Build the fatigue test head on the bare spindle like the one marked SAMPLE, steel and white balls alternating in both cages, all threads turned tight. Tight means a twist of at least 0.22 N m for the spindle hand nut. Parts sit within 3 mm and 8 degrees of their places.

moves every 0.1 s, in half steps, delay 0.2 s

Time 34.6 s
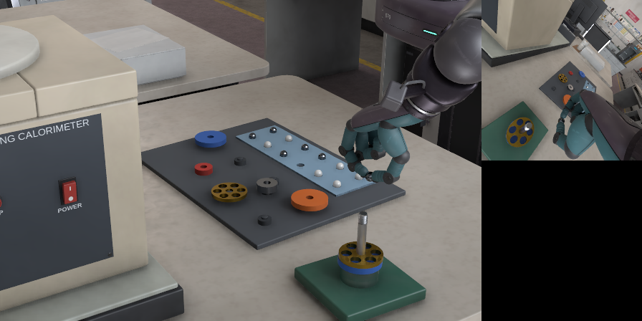C525 R549622483499600500436499577003t518534606i518558608m506545563r490543556l478542551e620535527

R501580473
R497576495
R497554499
R497530502t499505498i501493497
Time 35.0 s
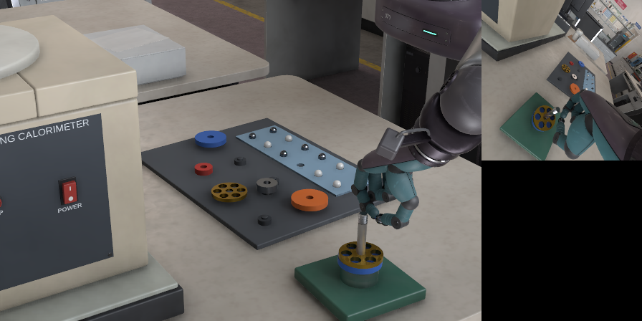C525 R550634475500600500443500582003t518534606i518558608m506545563r490543556l478542551e612547522

hold
hold
R502498503
hold
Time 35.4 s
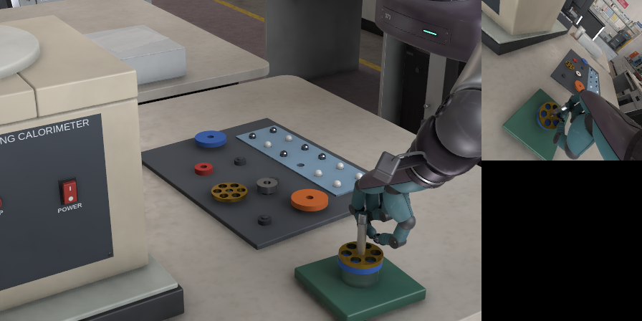C525 R549638475500600500443500582003t517534607i518557608m506545563r490543556l478542551e611550522

R502498503
R499506503
R498516504
R498520504
R499520503
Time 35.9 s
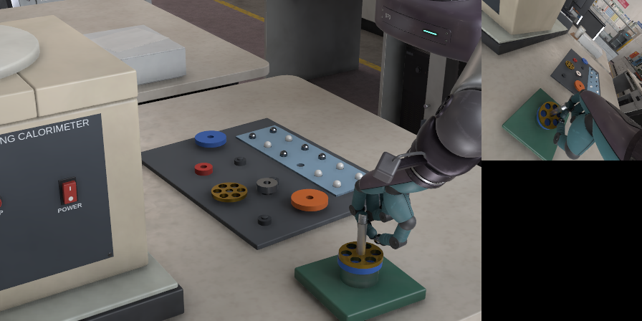C525 R549639475500600500443500582003t517534607i518557608m506545563r490543556l478542551e611550522

R499514503
Rt500504498i501495497
R499504503t500501499i500498499
R501502502t500499500i500501500
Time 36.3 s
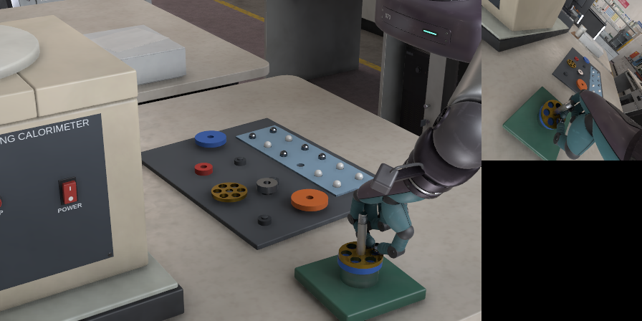C525 R549642475500600500443500582003t517534607i518557608m506545563r490543556l478542551e610552521

Rt500496500i500503500
Rt500495501i500504500
Rt500499500i499505500m500499503r500499502l500499502
Rm500498507r500499504l500499503
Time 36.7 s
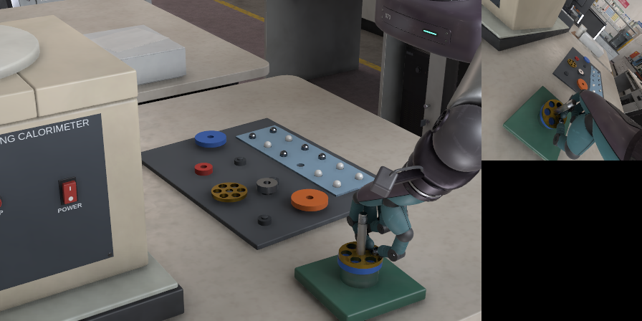C525 R549642475500600500443500582007t517530607i518560608m506545563r490543556l478542551e610552521

Rm500498508r500497505l501498506
Rm500499507r500499506l500499504
R502484503t500499500m500501505r500500504
R502456503i500501499m500500502r500501503l500500502e512480504
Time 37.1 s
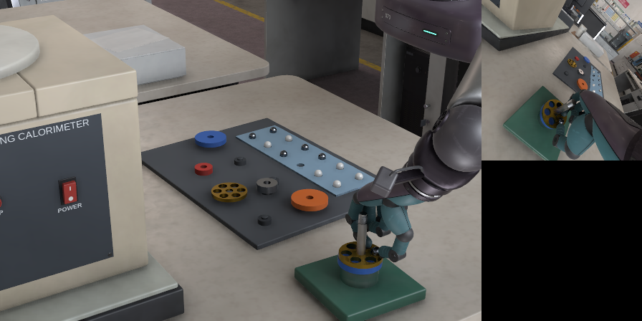C525 R549642475500600500443500582007t517531606i518563608m506543571r490540561l478540556e610552521

R506422506m500501502r500500502
R508392509500498500500r500500502
R505394533500490500500l501500501
R498420573500478500500r500499501
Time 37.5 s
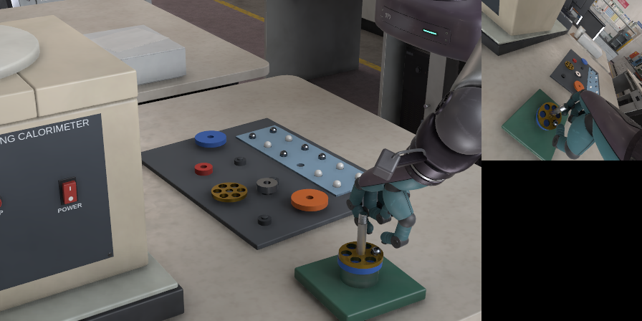C525 R549632475500600500443500582009t517530606i518564607m506544574r490541565l478540558e613546523

R494456614500468500500r500499501l500500501
R492484637500460500500
R490500645501458502500l500499501e575430556
R488508646501456502500e562438555
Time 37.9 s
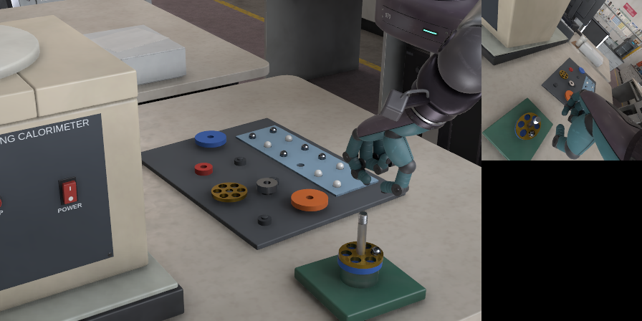C525 R548622492500600499429501570009t517530607i518564607m506544574r490540566l478540559e624530530

R487510647501456502500e547444550
R488512646501456502500
R488520646501458502500
R489530644501458502500
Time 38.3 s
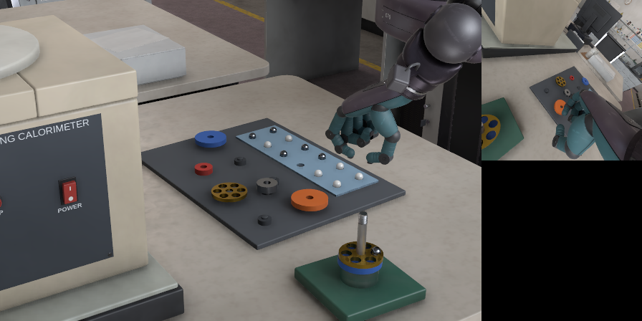C525 R546624513500600499415501553009t517530607i518565607m506544574r490540566l478539559e633520539

R489546636501458502500
R490562626500458500500
R491580606500458500500
R492592582500460500500
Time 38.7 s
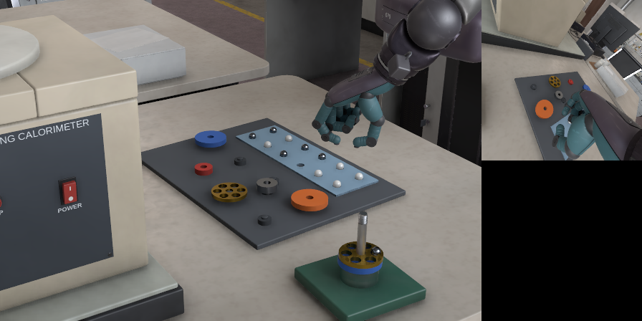C525 R545631536500600500405500530009t517530607i518565607m506544574r490540566l478539559e631514541

R496592553500468500500
R498582530500480500500
R500558514500490500500
R501534504
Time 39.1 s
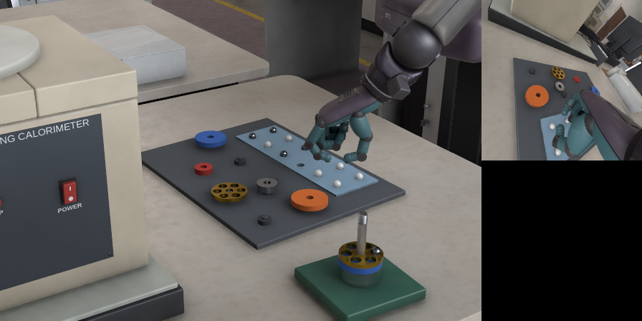C525 R544647547500600500401500511009t517530607i518565607m506544574r490540566l478539559e621523532

hold
hold
R499498503
R499498503
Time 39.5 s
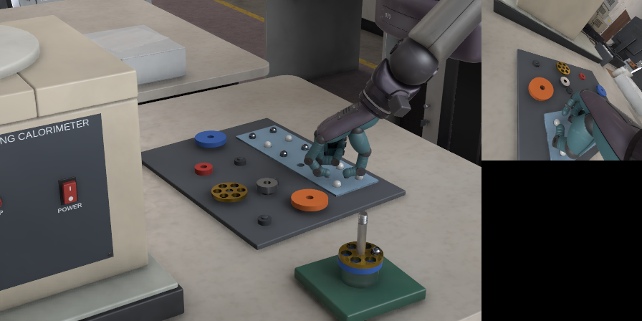C525 R544650547500600500400500510009t517530607i518565607m506544574r490540566l478539559e620528529

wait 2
R498508501
R498516501t500505500i500495500
R498522501
R500520500
R501514502i500495500
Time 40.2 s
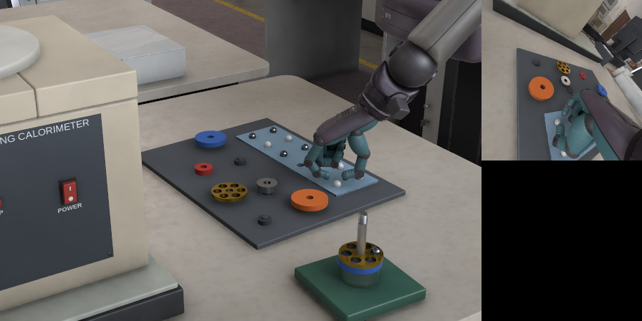C525 R543652547500600500400500510004t517533607i518561608m506544574r490540566l478539559e620530529

Rt500497500
Ri500495500
Rt500500499i500499499
Rt501504498i501498498m500500498r500500498l501500499
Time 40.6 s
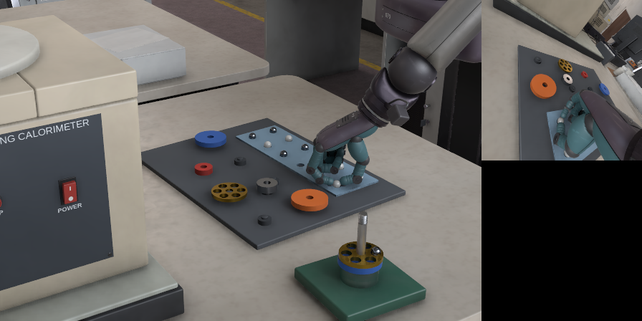C525 R543654547500600500400500510003t517532607i518557608m506544574r490540566l478539559e619532528

Rt501507497i501496497m500500497r500500497l501500497
hold
R500496500i501494497m500500497r500500497l501500497
R500490500t500506497m500500497r500500497l501500497
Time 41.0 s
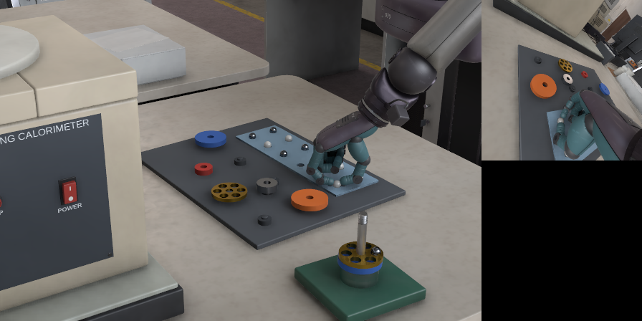C525 R543654547500600500400500510002t518533606i519558608m506544571r490540564l479539557e620532528

R499484503m500500497
R499478503m500500497r500500497l500500498
R501476504
R501474502m500500497r500501497l500501498
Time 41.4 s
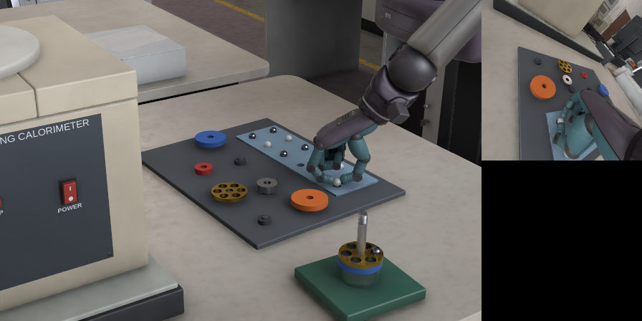C525 R543652547500600500400500510002t517534606i519558608m506544568r490540560l479539554e620530529

R501474502
Rm500500497
R499490503
R499496503m500501498r499501499l500501499
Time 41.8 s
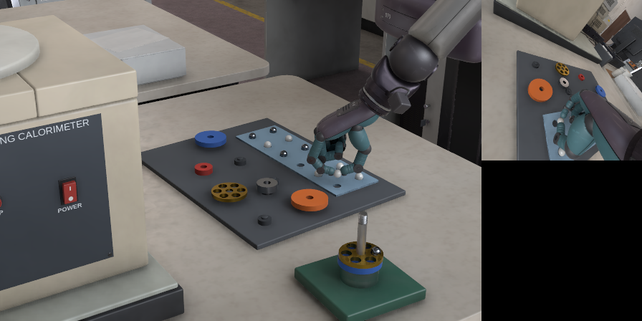C525 R544648547500600500400500510002t517534606i519558608m507544565r491540558l479540552e620525530

hold
hold
Ri501493497r500501499l500501499
R500484500
R501456497
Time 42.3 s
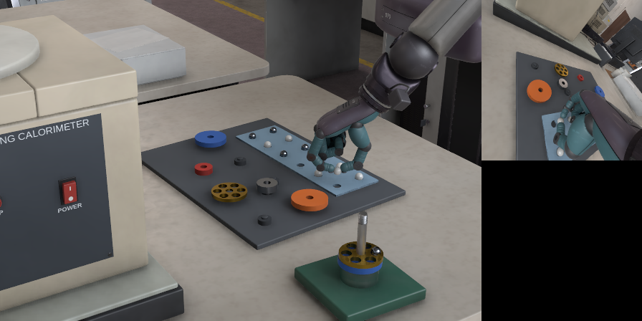C525 R543648547500600500400500510003t517534606i519558608m507545563r490541557l479541551e620525531

R502426482
R502402460
R504400433
R504408409
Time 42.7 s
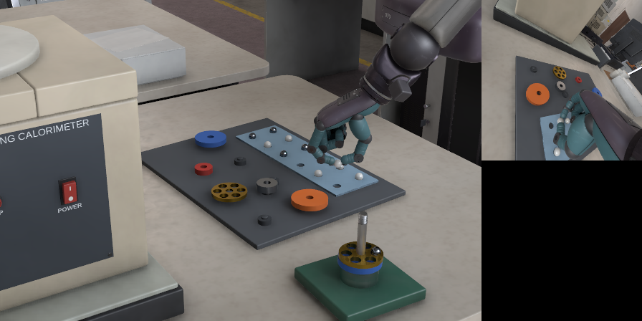C525 R543640545500600500400500510003t517534606i518558608m507545563r490542556l478542551e623516536

R506428386
R506448371e531496518
R506464364498502501500e518514498
R507478361
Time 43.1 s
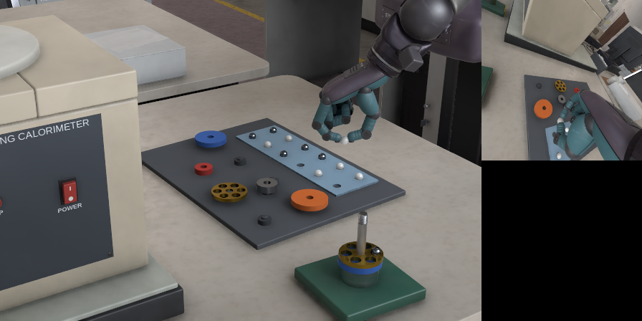C525 R544626530500600500400500510003t517534606i518558608m507545563r490542556l478542551e630509544

R506484360
R508490359
R506494360
R506504360
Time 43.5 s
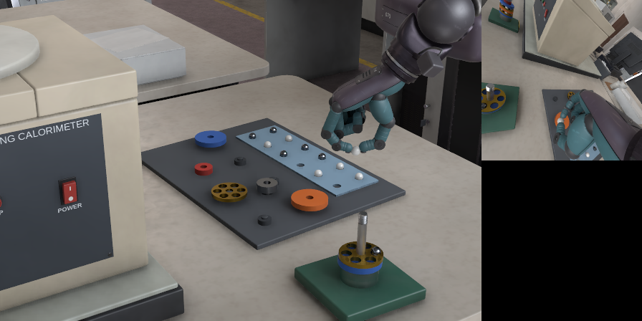C525 R545622506500600500401500511003t517534606i518558608m507545563r490542556l478542551e631514541

R505528380
R502562415
R499582455
R497580481
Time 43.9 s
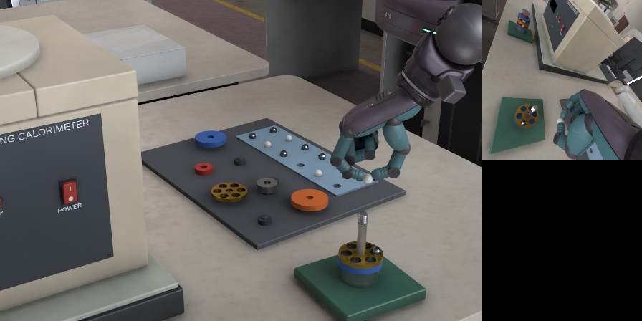C525 R546624484500600500401500511003t517534606i518557608m507545563r490542556l478542551e628524534

R498560494
hold
hold
R499502503
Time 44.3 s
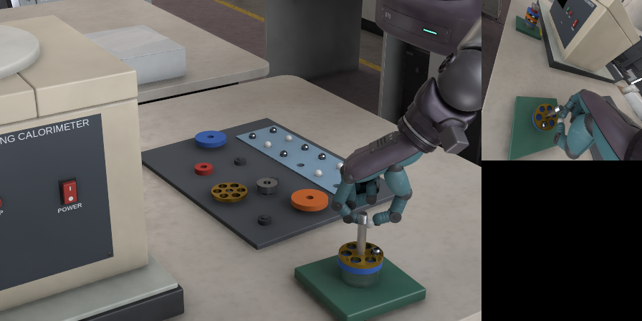C525 R546636480500600500401500511003t517534606i518557608m507545563r490542556l478542551e626533530

hold
hold
R498508501
R497516499
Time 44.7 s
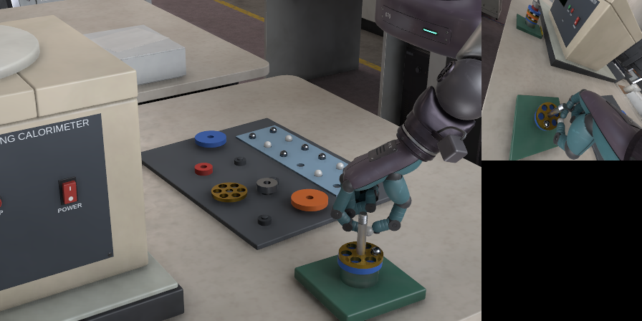C525 R546637480500600499401500511003t517534606i518557608m507545563r490542556l478542551e626533529

R497520499
R497518499
R500514500500500500500
R501510502t500504498i501495497r500501500
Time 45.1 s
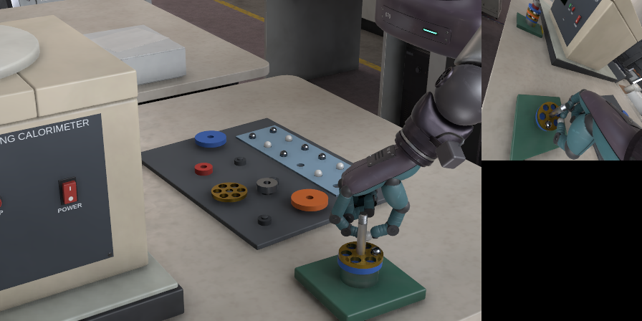C525 R545640479500600500401500511003t517534606i518557608m507545563r490542556l478542551e625536528

R501506502t500501499i500498499
Rt500499500i500501500r500499500
Rt500496501i500503500r500499500
Rt500496500i500504500
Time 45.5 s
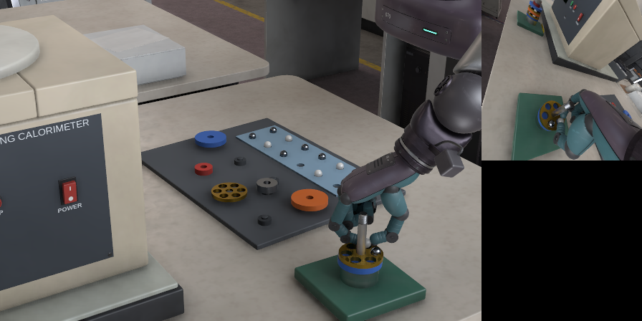C525 R545642479500600500401500511003t517534606i518558608m507545563r490542556l478542551e625537528

Rt500499500i499505500m500499504r500500503l500499503
Ri499503500m500499506r500499503
Rm500500506r500499507l501498506
Rm500500506l500499503
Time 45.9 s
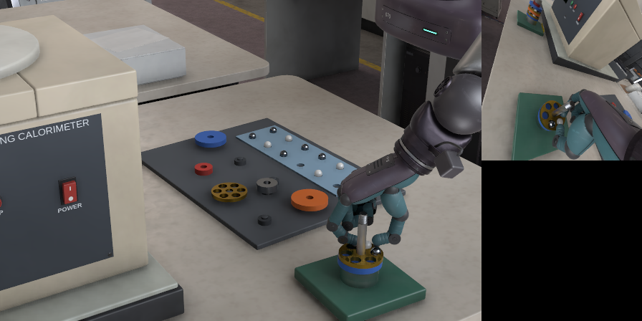C525 R545642479500600500401500511008t517531607i518562608m507544565r490541558l478541552e625537528

R502484503t500499500i500501500m500500505
R503456505m500499504r500500502l500500502
R502420511m500500502r500500502
R501390516m500500502r500500502
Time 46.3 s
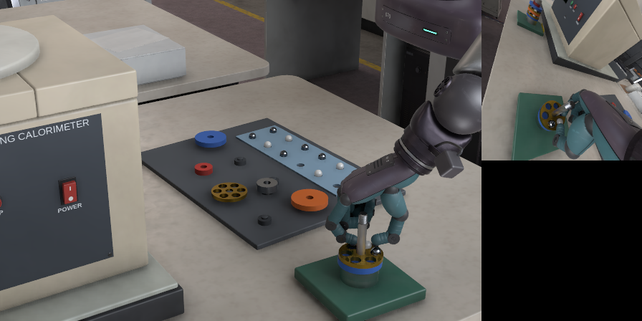C525 R545641479500600500401500511008t517531606i518564608m507544572r490540564l478540556e625535529

R494394542500498500500l500500502
R485422579500496500500
R475460615500492500500
R469486635500492500500
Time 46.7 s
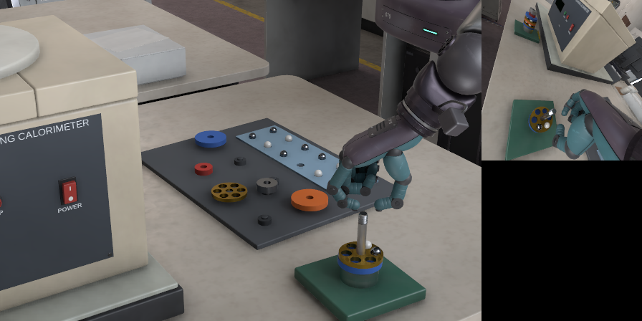C525 R545625483500600499401500510008t517530606i518564608m507544574r490540566l478540559e627522535

R467498643500492500500
R467504643500492500500l501499500
R466506645500490500500
R466506645500490500500
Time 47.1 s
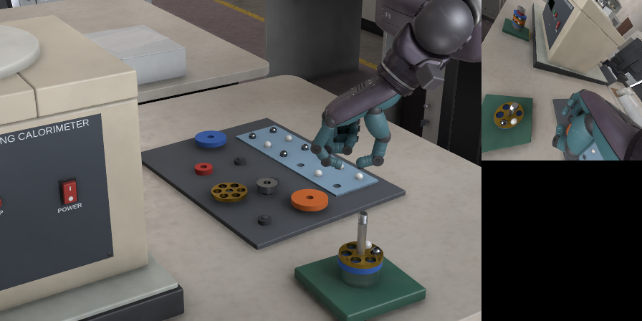C525 R540622504500600499400500506008t517530606i518564608m507544574r490540566l478540559e625511540

R466508645501492502500
R466508645501492502500
R467512643501492502500
R466516645500492500500
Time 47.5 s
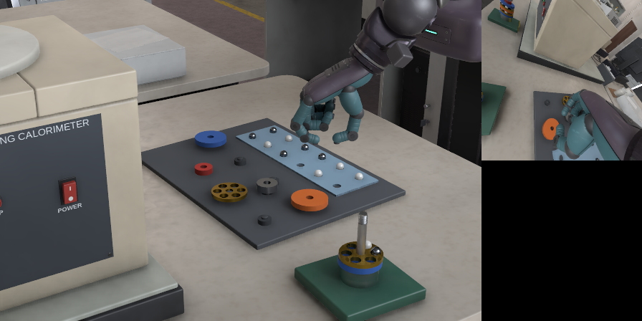C525 R534624528500600499400500500009t517530606i518564608m507544574r490540566l479539559e617504542

R466522642500492500500
R467530639500492500500
R469542635500490500500
R470558630500490500500e348572461
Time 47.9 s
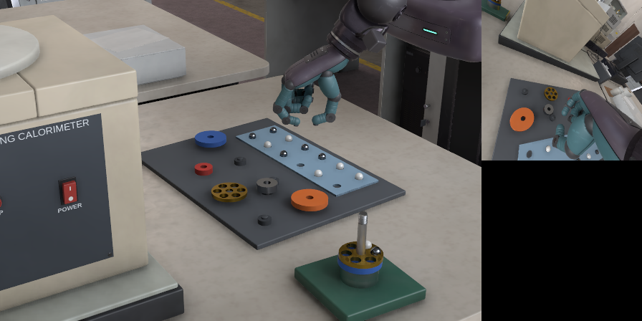C525 R528627551500600500400500495009t517530606i518564608m507544574r490540566l479539559e599502541

R474574613500492500500e352606454
R480588590499492498500e371634449
R488590563499494498500e398634457
R495582537
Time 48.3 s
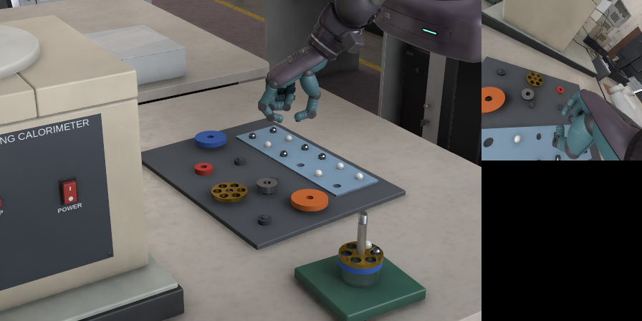C525 R523638573500600500401500490009t517530606i518564608m507544574r490540566l479539559e574516534

R498560518
hold
R501512504
hold
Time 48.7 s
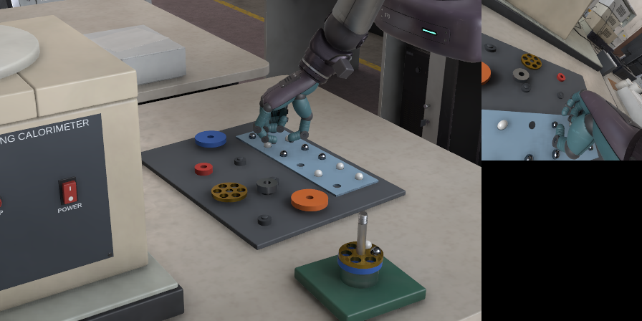C525 R522649578500600500401500488009t517530606i518564608m507544574r490540566l479539559e565532530

hold
hold
R501508502
R501516502t500505500i500494500
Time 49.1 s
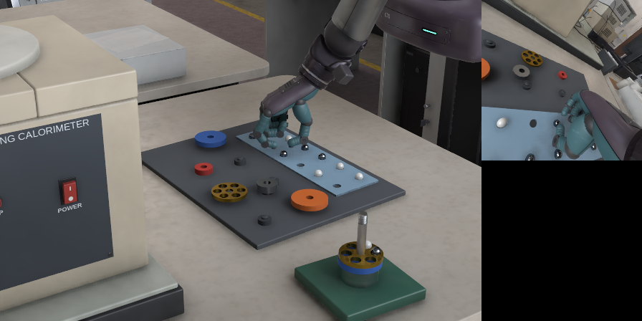C525 R522650578500600500401500488009t517530606i518564608m507544574r490540566l479539559e565533530

R501520502
R500518500i501494500
R501512502i501494499
R501508502t500496500i501494500
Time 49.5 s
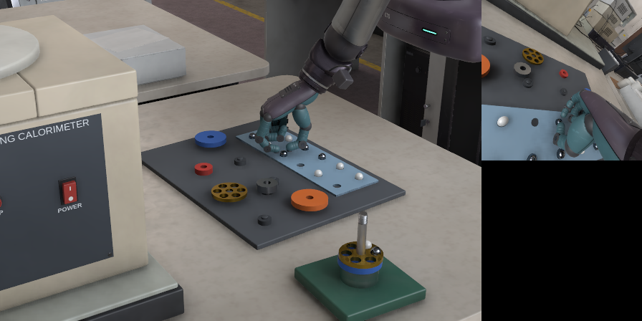C525 R522653578500600500401500488002t517534607i518558609m507544574r490540566l479539559e564536529

Rt500499499i500498499
Rt501503497i501497497m500500498r500500498l500501499
Rt501507496i501497496m500500497r500500497l500500497
Rt501506497i501495497l501500497
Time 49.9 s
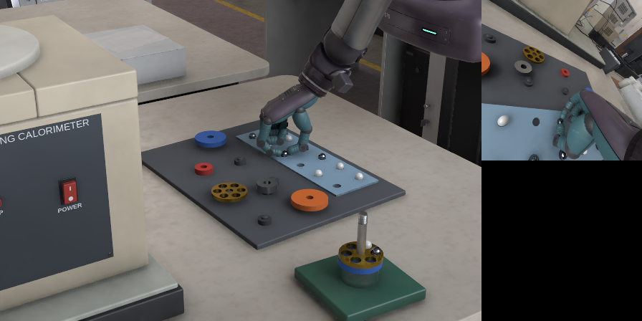C525 R522654578500600500401500488003t517532606i519556608m507544574r490540565l479539559e564537529

R499498503t500506498i501493497m500500497r500500497l501500497
R499496503t500505498m500500497r500500497
R499490503m500500497l500500498
R501486502m500500497r500500497l500500498
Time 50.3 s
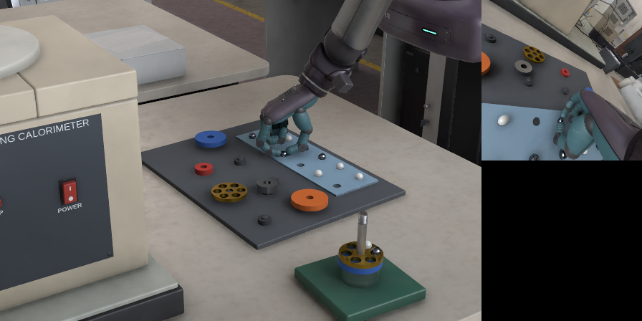C525 R522654578500600500401500488002t518534606i519557609m507544570r490540562l479539555e564537529

R501478502
R501476502m500500497r500501497l500501498
R501472502
R499474503m500500497l500501498
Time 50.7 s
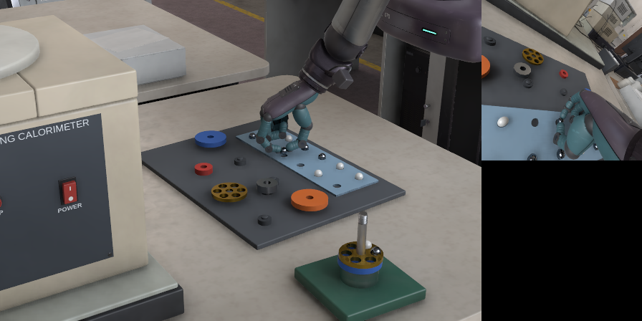C525 R522651578500600500401500488002t518534606i519557609m507544567r491540559l479540553e564534530

R501480504m500500497r499501499
Re509494499
R501496502
Rm500501499r500501499l500501499
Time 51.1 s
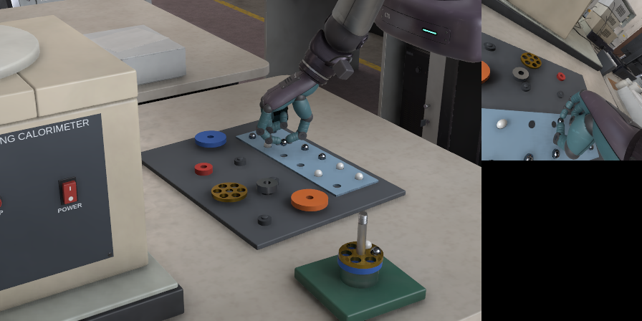C525 R522648578500600500401500488002t518534606i519557609m507544563r490541557l479541551e565529531

hold
hold
R501472497500496500500
R502444489500492500500
R507416467500484500500
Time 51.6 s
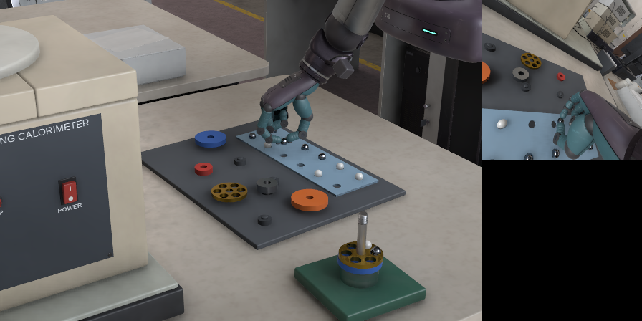C525 R522648578500600500401500488002t518534606i519557609m507545562r490542556l478541551e566529530

R513408444500478500500
R516414415500474500500
R520426396500472500500e604392553
R520442381500472500500
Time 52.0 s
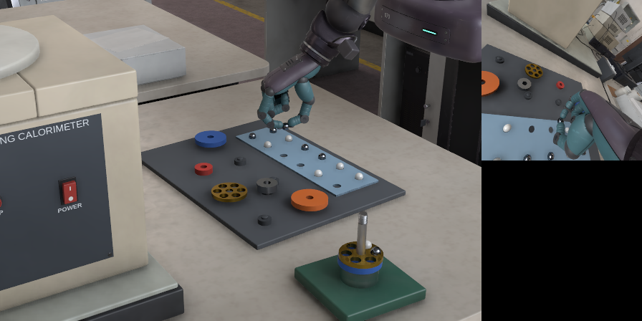C525 R523635571500600500402500479002t518534606i519557609m507545562r490542556l478541551e576509538

R522454373500470500500
R523466370498470501500
R524476369498470501500
R525482366498472501500
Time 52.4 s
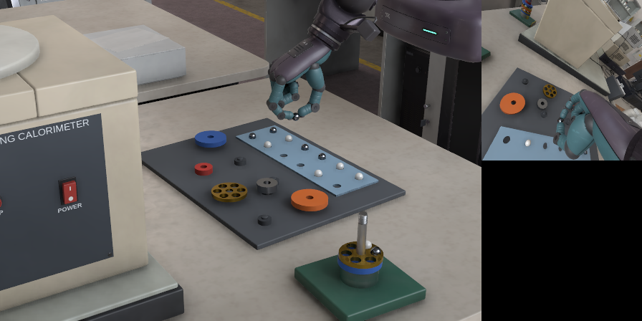C525 R527625552500600500407500463002t518534606i519557609m507545562r490542556l478541551e591497545

R525488364500472500500
R525490364500472500500
R525492366500470500500
R525492366497470499500
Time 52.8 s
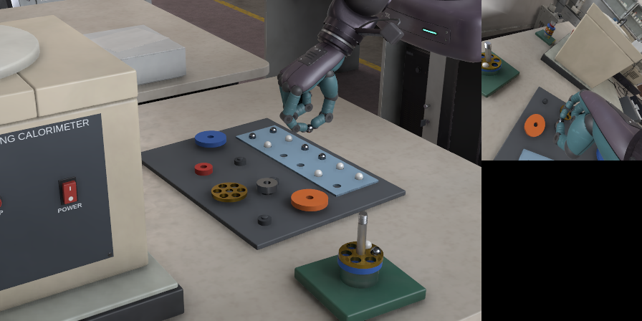C525 R530623529500600500414500449002t518534606i519557609m507545562r490542556l478541551e596495548

R525492366497470499500
R524492365498472501500
R524494365500472500500
R525504366500472500500
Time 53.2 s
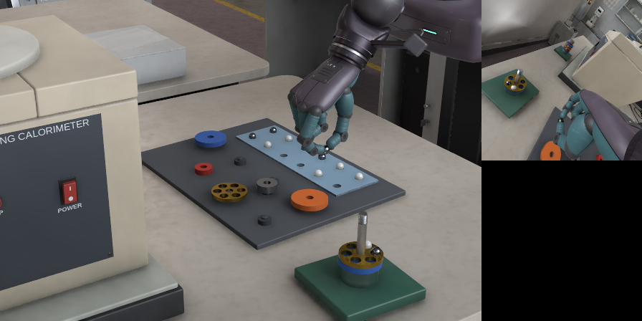C525 R535622506500600500424500435002t518534606i519557609m507545562r490542556l478541551e595495547

R523518375499472498500
R518546407497480499500
R513572444
R509580477498496501500e523576440
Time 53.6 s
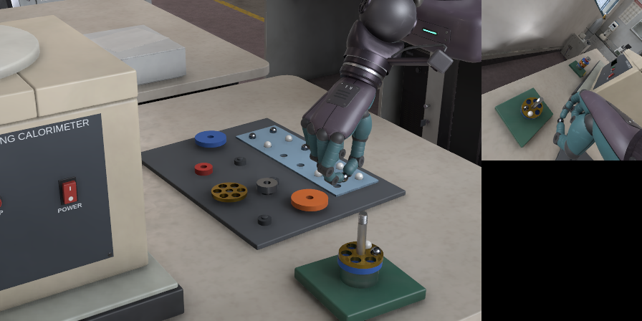C525 R538623484500600500436500423002t518534606i519557609m507545562r490542556l478541551e588500543

R506570491e525566450
R503542498e520544468
R501520502
hold
